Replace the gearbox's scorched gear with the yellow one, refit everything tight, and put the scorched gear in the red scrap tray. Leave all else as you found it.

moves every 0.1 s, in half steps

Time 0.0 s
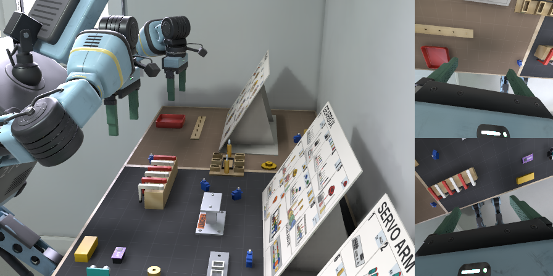C520 R454590519500600500477500403110e431570453 L477604635501600500476500403110e427583683

hold
R500496500 L500494500
R500482500e497482500 L500482500e500488500
R497466500e493466503 L498468499e498470499
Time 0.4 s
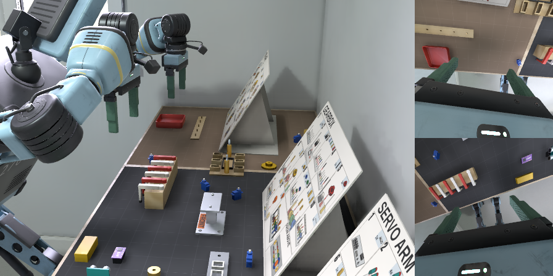C520 R454587519501600500477500403110e431569453 L477601635501600500476500403110e427582683

R497456500e492458504 L497456500e498460499
R498452499e492456504 L499450502e500458497
R500456500e492458504 L500458500e498460499
R502466501e495466504 L500466500e499468502
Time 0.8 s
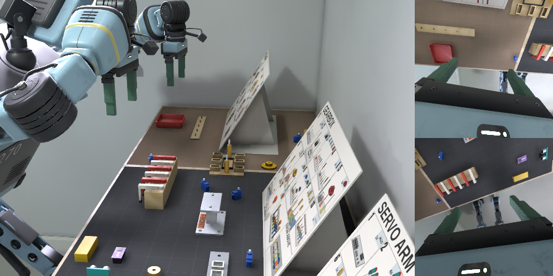C520 R453577519500600500477500403110e429559454 L477591635501600500476500403110e427573682

R502466501e496466502 L500466500e498468499
R500466500500500497500e494464501 L501466498501500498500e498466499
R498464499e494464501 L501462498e498464499
R500464500500500500500e494462501 L500462500500500500500e498464499
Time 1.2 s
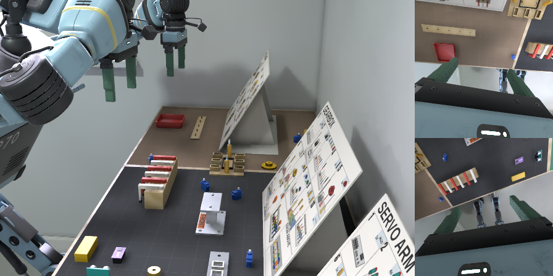C520 R453569519501600500477500403110e428551455 L477583635502600500476501403110e427565682

R502462501e493462503 L502462501e498462499
R502466501e496468502 L502468501e498466499
R501470498e496468499 L500470500e497468500
R501480498e495472496 L500480500e496470502
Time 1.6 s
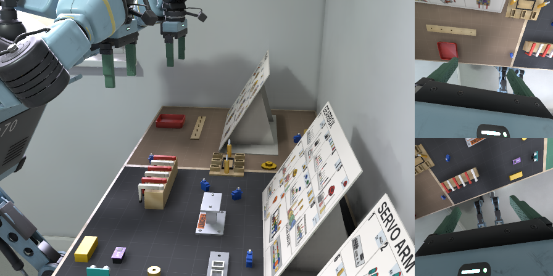C520 R454562519501600500477500403110e427543455 L477576635502600500476500403110e426557682

hold
L500502500
R500502500500500503500 L500502500499500502500
hold
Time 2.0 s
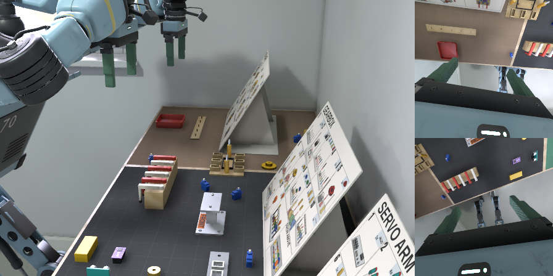C520 R454562519500600500477500403110e427542455 L477576635501600500476500403110e426556682

R500498500500500500500
hold
B504497500
B509491500
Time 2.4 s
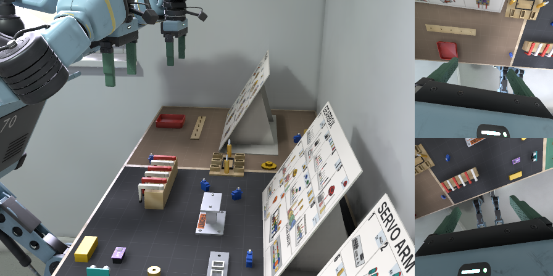C520 R454562518500600500477500403110e427542454 L477576635501600499476500403110e426556682

B516485500
B522480500
B526475500
B530471500
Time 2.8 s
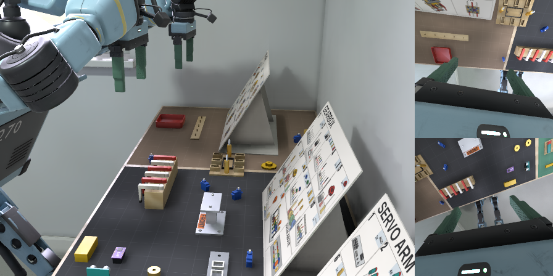C520 R462562506500600500477500403110e434542444 L485576623501600500476500403110e433556672

B534469500
B537467500
L503500500 B538465500
B538464500
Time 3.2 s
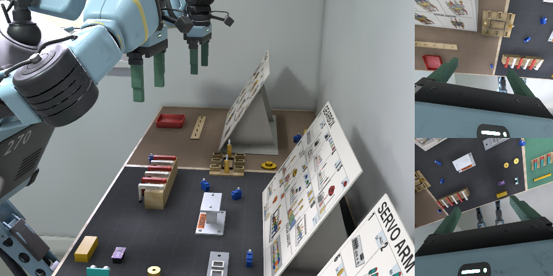C520 R474562488500600500477500403110e446542426 L498576604501600500476500403110e445556654

B537465500
B536467500
B533469500
B530472500
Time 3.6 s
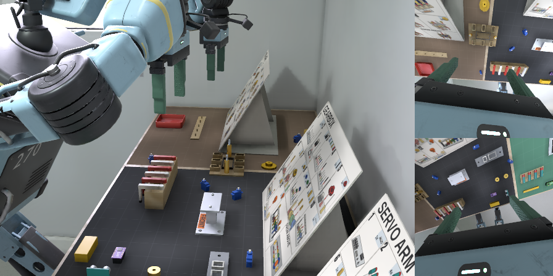C520 R486562470500600500477500403110e458542408 L509576587501600500476500403110e457556635

B525476500
B520481500
B515487499
B509492500
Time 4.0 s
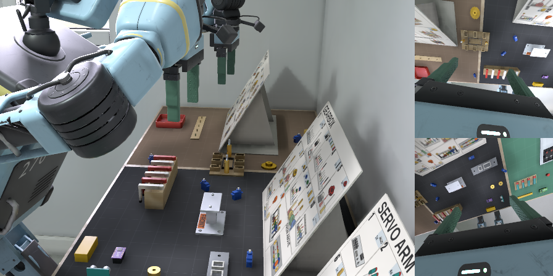C520 R492562460500600500476500403110e465542398 L516576577501600500476500403110e464556625

hold
hold
hold
hold
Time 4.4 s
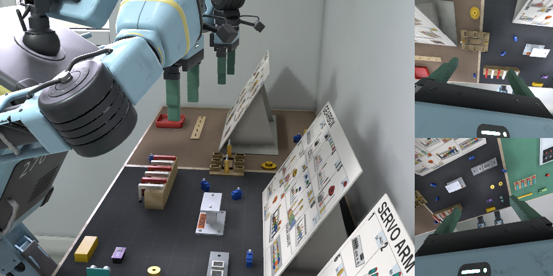C520 R492562461500600500477500403110e465542397 L515576577501600500476500403110e464556624

hold
hold
hold
hold
B504502500
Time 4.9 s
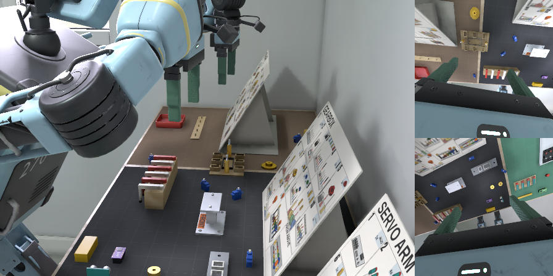C520 R492562461500600500477500403110e465542397 L515576577501600500476500403110e464556624

B512507500
B517509500
B513507500
hold
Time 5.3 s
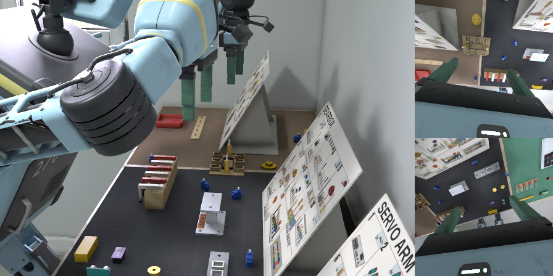C520 R499562463500600500477500403110e471542398 L523576579500600500476500403110e470556626

hold
hold
hold
hold
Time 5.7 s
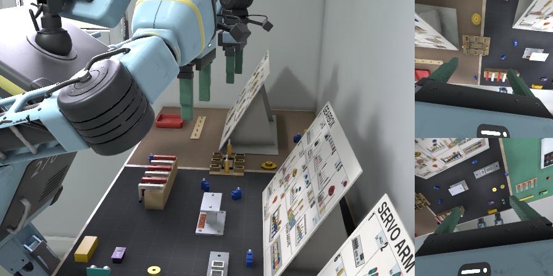C520 R498562462500600500477500403110e471542398 L521575579501600500476500403110e470556626

hold
hold
hold
hold
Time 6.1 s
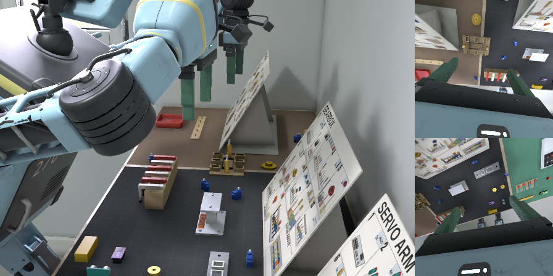C520 R498562462500600500477500403110e471542398 L521576579501600500476500403110e470556626

L503502500500502500460
L510506500500510500460
L522512501500520500460
L544524500500528500460
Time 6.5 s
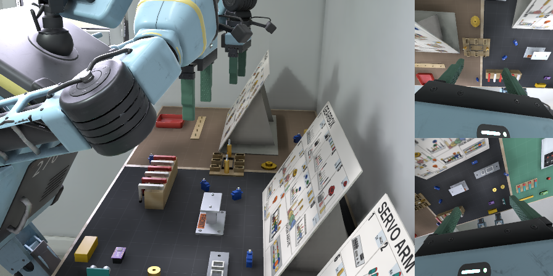C520 R498562462500600500477500403110e471542398 L524577579501600500469500405078e471556625

L564534500500534500461
L579542500500538500500
L585546502500538500500
L589550503500538500500
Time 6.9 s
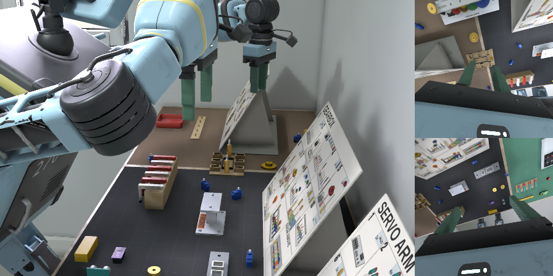C520 R498562462500600500477500403110e471542398 L540586579500600499444499417039e479557619

L589550503501538498500e546498460
L586554503501538498500
L585554505500538497500
L584558506500538497500
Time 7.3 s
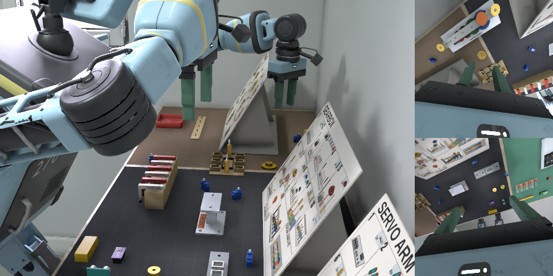C520 R498562462500600500477500403110e471542398 L559597579499600500423499437039e490558610

L581560507500538497500
L573558508501538498500
L563552508501536498500
L545536506501532498500
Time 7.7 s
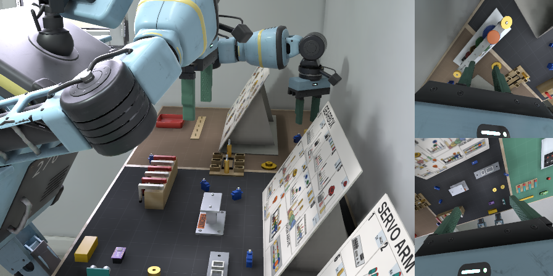C520 R498562462500600500477500403110e471542398 L575610581499600500408499461039e500562597

L529522504501532498500
L516508502500556497500
L504502501498580499500e500496497
L500500500500558500500
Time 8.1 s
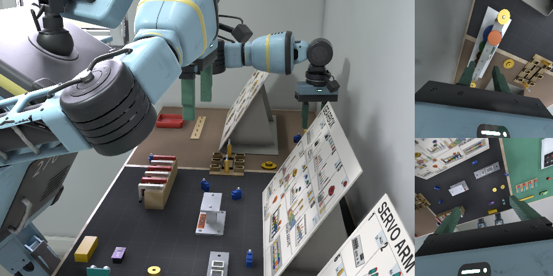C520 R498562462500600500477500403110e471542398 L579613582500600500400500502039e502563592

hold
hold
L500500500
hold
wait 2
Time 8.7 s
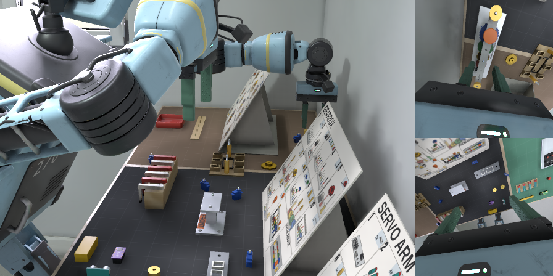C520 R498562462500600500477500403110e471542398 L579613582500600500401500510039e502562592

L500510500
L500524500
L499542502
L500554503
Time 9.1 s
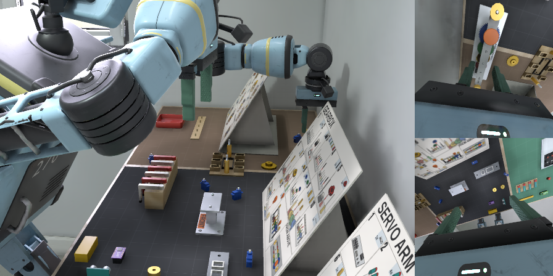C520 R498562462500600500477500403110e471542398 L578618582500600500401500510039e502565593

L500554503
L500548500
L500538500
L500526500
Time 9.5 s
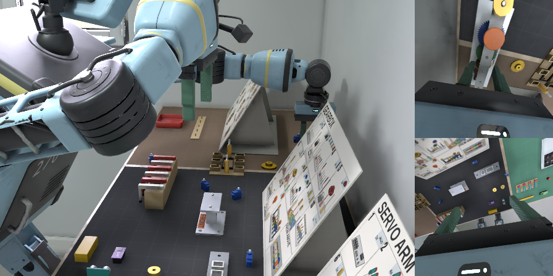C520 R498562462500600500477500403110e471542398 L578628582499600500401499510039e502570592

L500514500
L500504500500502500500
hold
L500500500500500500470
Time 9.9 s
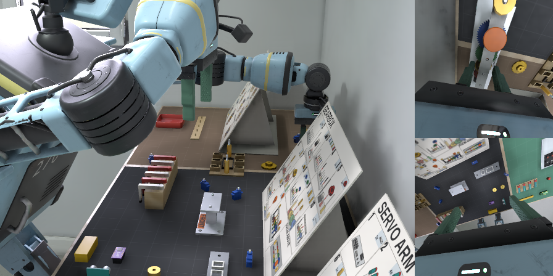C520 R498562462500600500477500403110e471542398 L578630582500600500401500511039e502571592

hold
hold
hold
L502498501
